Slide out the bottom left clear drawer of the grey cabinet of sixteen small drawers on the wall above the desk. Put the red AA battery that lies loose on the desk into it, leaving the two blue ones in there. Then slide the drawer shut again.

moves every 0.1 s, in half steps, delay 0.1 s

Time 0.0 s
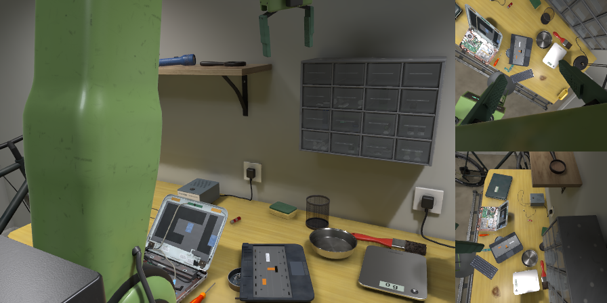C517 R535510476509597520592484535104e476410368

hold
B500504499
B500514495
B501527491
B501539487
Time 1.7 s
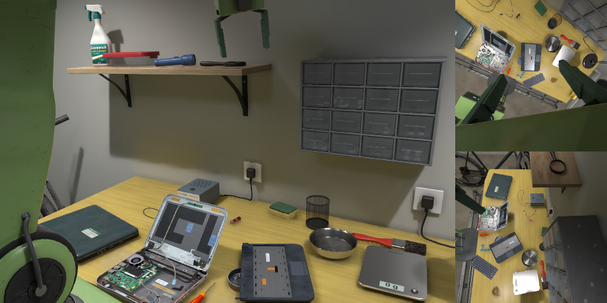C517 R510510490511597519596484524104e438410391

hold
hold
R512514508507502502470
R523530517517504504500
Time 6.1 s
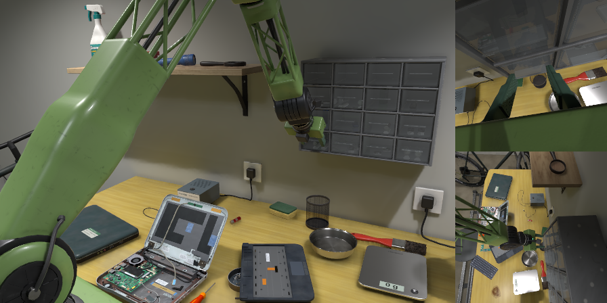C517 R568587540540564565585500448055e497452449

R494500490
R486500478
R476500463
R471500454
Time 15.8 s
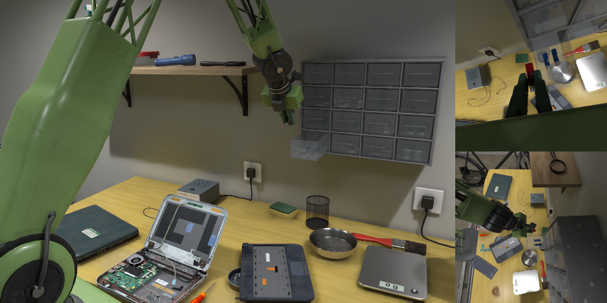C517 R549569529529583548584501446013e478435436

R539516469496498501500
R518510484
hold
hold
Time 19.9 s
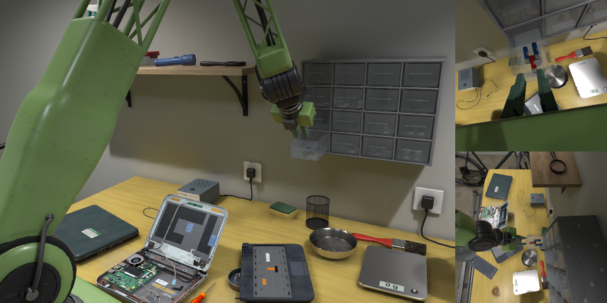C517 R553576515535573559586501449022e484435431

R495548488510500494500
R501558502506500495500
R510538518503500497500
R515510530
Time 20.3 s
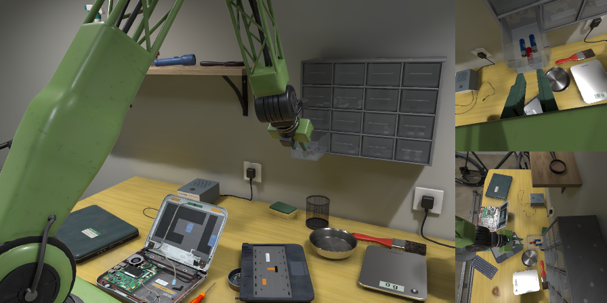C517 R552585513539566564586500448022e490440435

R521498537502500499500
R529500546
R533500554504500499500
R535498557
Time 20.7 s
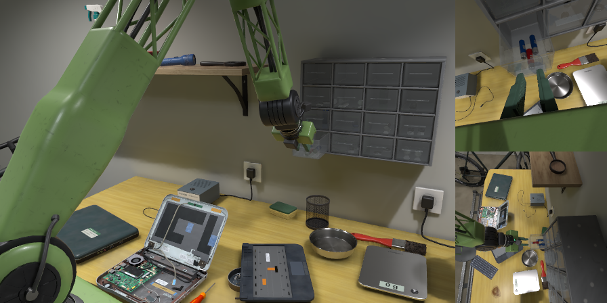C517 R556586521539565565586500448022e493444440

R534500558503500497500
R531500552
R524500540
R518500530502500499500
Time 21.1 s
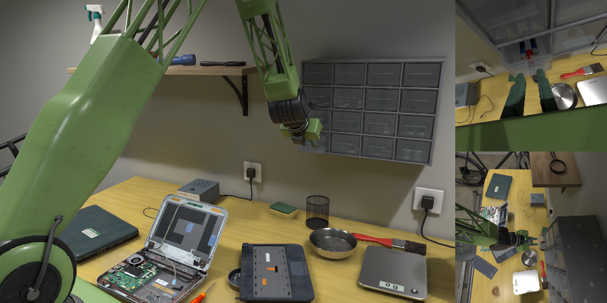C517 R564586533540563567586500449022e496449445

R514500522
R513500518
R509498513503500500500
R508498512
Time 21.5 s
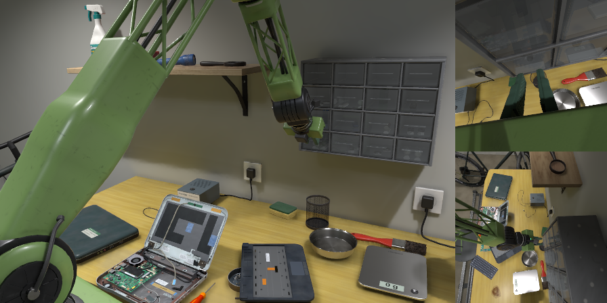C517 R567586538540562567586500449022e497451448

hold
hold
hold
hold
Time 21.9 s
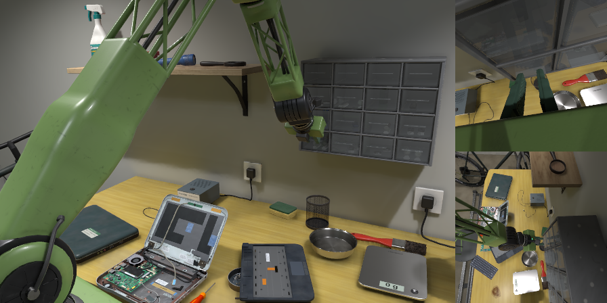C517 R568586540540561568586500448022e497452449

R492496488
R481490472498500501540
R471478454497500500540
R465474441497500500540
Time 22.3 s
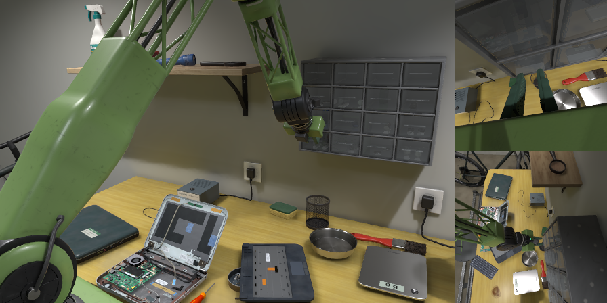C517 R566585537540562567586501448023e496450447

R461472436497500503540
R464474439497500503540
R471480454497500503540
R481488469498500501531
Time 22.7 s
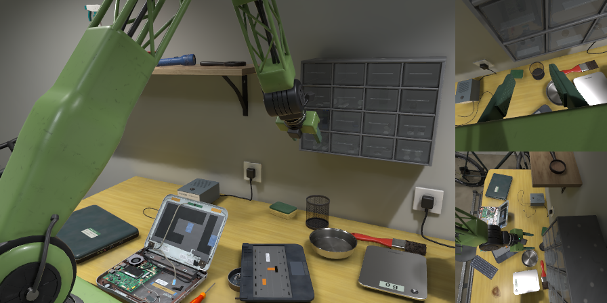C517 R558579524540563566586500448073e490441438

R491494487
hold
R500502500
hold
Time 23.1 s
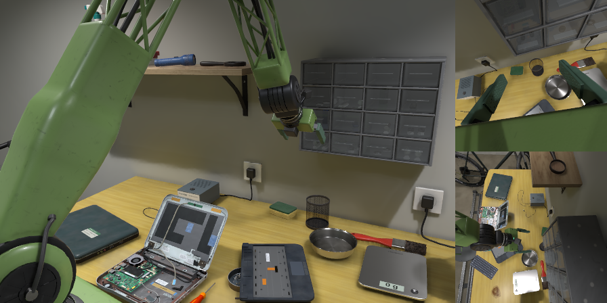C517 R556577520540564566586500448104e488438435

hold
hold
hold
hold
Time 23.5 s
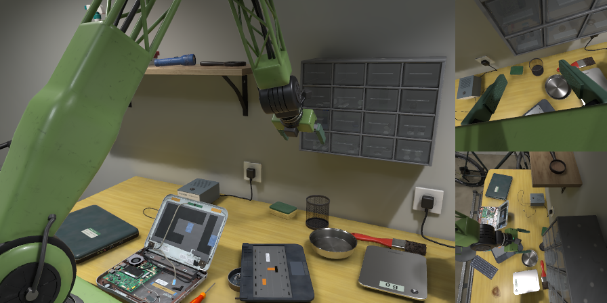C517 R556577520540564566586500448104e488438435

hold
hold
hold
hold
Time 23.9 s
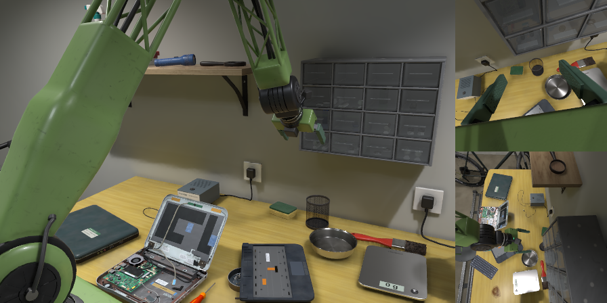C517 R556577520540564566586500448104e488438435

done
